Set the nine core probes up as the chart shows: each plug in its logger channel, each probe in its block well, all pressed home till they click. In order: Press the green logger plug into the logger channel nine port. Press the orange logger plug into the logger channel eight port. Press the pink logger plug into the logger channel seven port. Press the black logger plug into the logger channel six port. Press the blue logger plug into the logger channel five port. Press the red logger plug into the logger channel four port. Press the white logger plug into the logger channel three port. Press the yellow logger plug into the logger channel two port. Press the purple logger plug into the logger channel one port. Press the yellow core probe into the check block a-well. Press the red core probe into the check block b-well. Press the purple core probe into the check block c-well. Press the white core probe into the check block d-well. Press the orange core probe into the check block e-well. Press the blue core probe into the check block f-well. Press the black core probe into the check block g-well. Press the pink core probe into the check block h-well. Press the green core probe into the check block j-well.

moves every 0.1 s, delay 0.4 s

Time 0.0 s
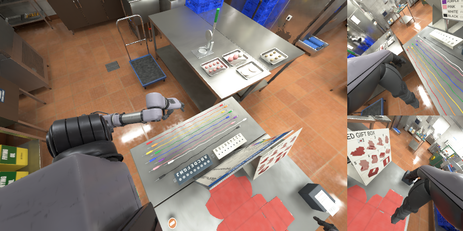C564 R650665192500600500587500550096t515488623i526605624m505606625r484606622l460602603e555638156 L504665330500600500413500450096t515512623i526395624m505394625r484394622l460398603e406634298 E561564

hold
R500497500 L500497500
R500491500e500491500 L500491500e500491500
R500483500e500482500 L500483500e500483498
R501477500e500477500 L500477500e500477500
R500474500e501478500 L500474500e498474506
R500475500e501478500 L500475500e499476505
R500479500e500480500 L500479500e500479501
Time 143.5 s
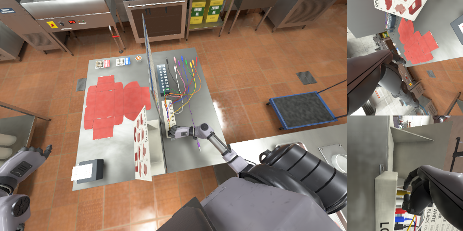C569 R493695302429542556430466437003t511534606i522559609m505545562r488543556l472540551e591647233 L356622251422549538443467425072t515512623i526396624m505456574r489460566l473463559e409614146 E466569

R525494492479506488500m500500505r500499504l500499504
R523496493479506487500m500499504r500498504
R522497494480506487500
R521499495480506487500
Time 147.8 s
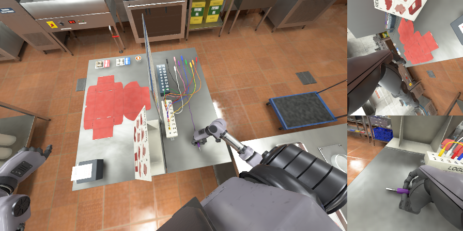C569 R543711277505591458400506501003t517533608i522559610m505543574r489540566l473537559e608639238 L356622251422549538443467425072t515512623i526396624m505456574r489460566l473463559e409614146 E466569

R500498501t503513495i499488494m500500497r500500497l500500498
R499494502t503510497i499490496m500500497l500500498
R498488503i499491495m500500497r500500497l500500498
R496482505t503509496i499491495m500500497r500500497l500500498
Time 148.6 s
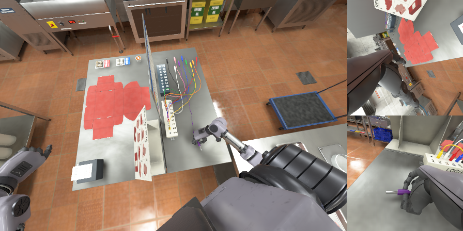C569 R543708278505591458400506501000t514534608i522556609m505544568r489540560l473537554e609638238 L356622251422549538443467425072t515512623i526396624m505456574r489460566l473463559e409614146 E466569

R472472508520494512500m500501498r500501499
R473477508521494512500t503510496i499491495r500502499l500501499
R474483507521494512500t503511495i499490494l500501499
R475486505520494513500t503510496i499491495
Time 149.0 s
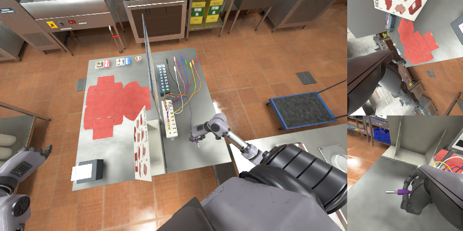C569 R535695282500595469400500497000t514534608i522556609m505544564r488541557l473538552e610638240 L356622251422549538443467425072t515512623i526396624m505456574r489460566l473463559e409614146 E466569

R476488505520494513500l500501500
R477490506521494512500t503511495i499490494
R477493505521495512500t504513494i499488493
R477494505521494512500t503510496i499491495
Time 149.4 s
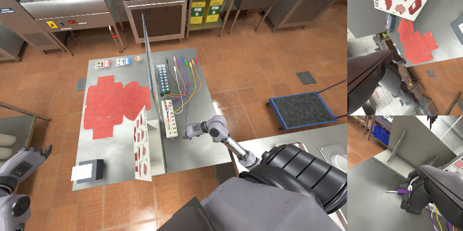C569 R523685286484599498402483485001t513534608i522556609m505545563r488543556l472540551e605640232 L356622251422549538443467425072t515512623i526396624m505456574r489460566l473463559e409614146 E466569

R478496505521494512500t503511495i499490494
R478497506521494513500
R479499505521494512500t504513494i499488493
R480501505521494512500t504511495i499490494
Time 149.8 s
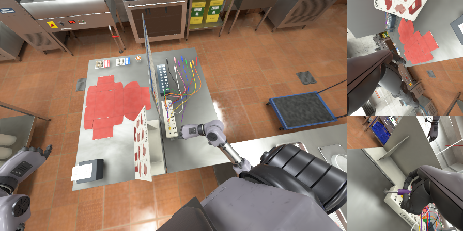C569 R512681289465590525409472470001t513534608i522556609m505545563r488543556l472540551e597642222 L356622251422549538443467425072t515512623i526396624m505456574r489460566l473463559e409614146 E466569

R480503506521494512500t503510496i499491495
R482505507520494512500t503511495i499490494
R485507506517495511500t504513493i499488492
R488508504514496508500t504516492i499486491
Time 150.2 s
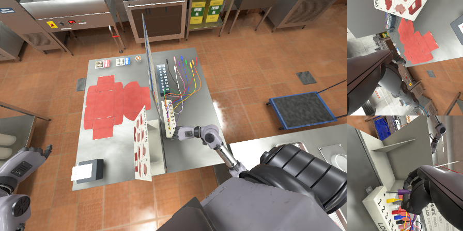C569 R502680292447571546418468453001t513534608i522556609m505545563r488543556l472540551e591643217 L356622251422549538443467425072t515512623i526396624m505456574r489460566l473463559e409614146 E466569

R491510503508497504500t505518490i499484489
R492511502503498502500t504514494i499488493m500501499
R496508502t504509496i500492495l500500499
R499505501
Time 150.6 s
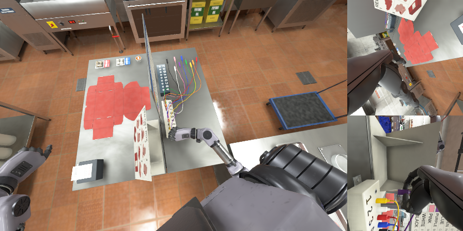C569 R494681295433547557427470439001t513534607i522556608m505545563r488543556l472540551e590644220 L356622251422549538443467425072t515512623i526396624m505456574r489460566l473463559e409614146 E466569

R500503500i499491495m500500501
hold
hold
hold
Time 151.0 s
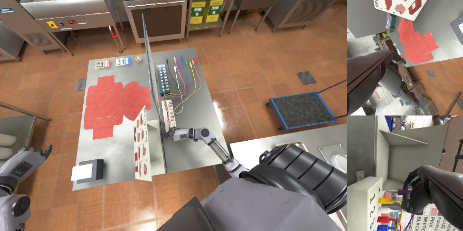C569 R491685296430542558429471436001t514534608i522556609m505546562r488543556l472540550e588646223 L356622251422549538443467425072t515512623i526396624m505456574r489460566l473463559e409614146 E466569

R500503499498500502500
R500506499496500504500
R500506500
R501505501
hold
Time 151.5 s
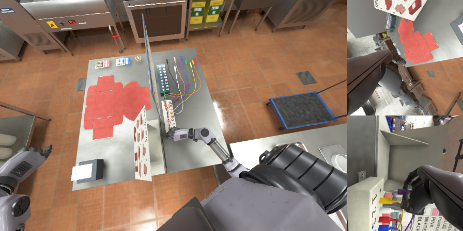C569 R491685296430542558429471436001t514534608i522556609m505545563r488543556l472540550e588646224 L356622251422549538443467425072t515512623i526396624m505456574r489460566l473463559e409614146 E466569

hold
hold
hold
hold
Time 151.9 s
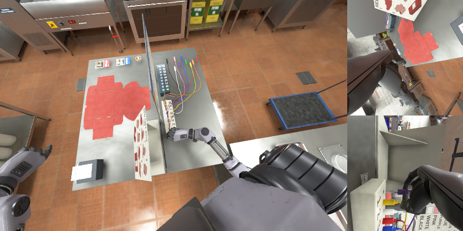C569 R491687296429542556430466437001t514534608i522556609m505545563r488543556l472540550e589646226 L356622251422549538443467425072t515512623i526396624m505456574r489460566l473463559e409614146 E466569

R500501500
R499502501
R499502501
R500502500
hold
R500502500
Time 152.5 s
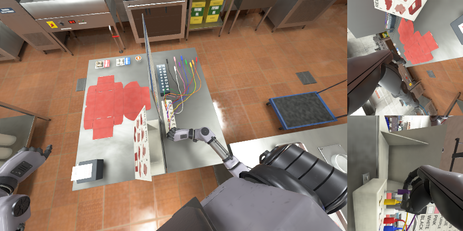C569 R491688296429542556430466437001t514534608i522556609m505545563r488543556l472540550e589646226 L356622251422549538443467425072t515512623i526396624m505456574r489460566l473463559e409614146 E466569

R500503500
R500503500
R500503500
R500502500
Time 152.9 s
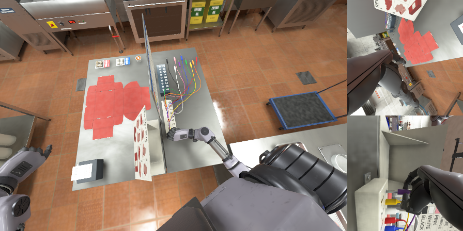C569 R491689296429542556430466437001t514534608i522556609m505545563r488543556l472540550e588646226 L356622251422549538443467425072t515512623i526396624m505456574r489460566l473463559e409614146 E466569

R500502499
hold
hold
hold
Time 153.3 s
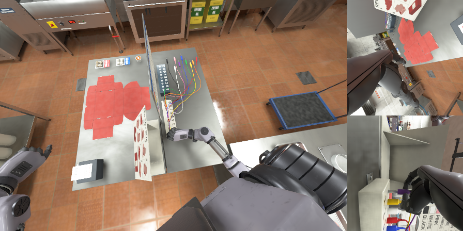C569 R491690296429542556430466437001t514534608i522556609m505545563r488543556l472540550e588646227 L356622251422549538443467425072t515512623i526396624m505456574r489460566l473463559e409614146 E466569

R500502500t502508496i499492495l500500501
R500504500i499493496
R501505500t502507497
R501506500
R501506500t503508497i500492496
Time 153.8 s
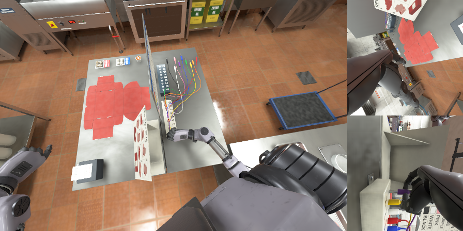C569 R491691296429542556430466437001t514534608i522556609m505545563r488543556l472540550e588646226 L356622251422549538443467425072t515512623i526396624m505456574r489460566l473463559e409614146 E466569

R501507499t503510496i499491495
R501506500t503511495i499489494
R501506500t504513494i499488493
R502507500t505514494i499487492
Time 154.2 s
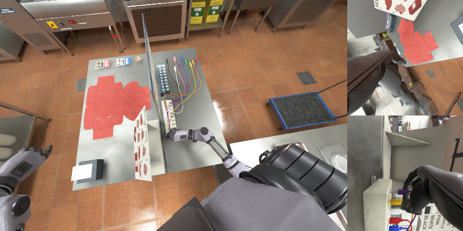C569 R491692296428542556430466437001t513534607i522556609m505545563r488543556l472540551e588646227 L356622251422549538443467425072t515512623i526396624m505456574r489460566l473463559e409614146 E466569

R502507499t505514493i499486491
R502508499
R502509499t506513494
R502510499
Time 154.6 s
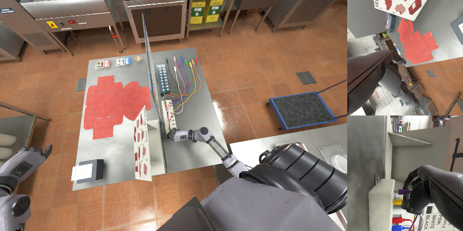C569 R491694296428542556430466437000t512535607i522556609m505545563r488543556l472540551e588647228 L356622251422549538443467425072t515512623i526396624m505456574r489460566l473463559e409614146 E466569

R502511499
R502509500
R502508500
hold
